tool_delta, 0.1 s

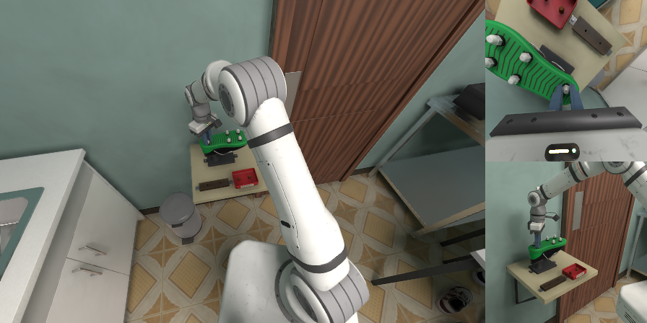R -151 593 572, 0 100 0, -60 0 -80, 13. Camera 749, 0 79 61, 100 0 0

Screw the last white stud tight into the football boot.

R500500500500500514515
